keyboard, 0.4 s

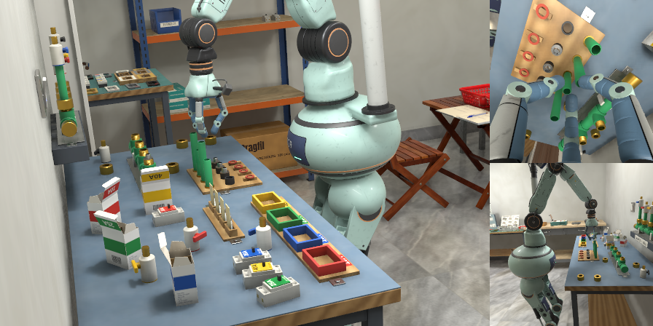R -134 427 1646, -1 100 -1, -96 -1 -28, 22, tips 0 -19 147, 16 10 147, -17 10 147. Base. Camera 574, -2 30 95, 100 8 0

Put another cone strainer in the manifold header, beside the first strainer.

> d32 f51 w6 x1
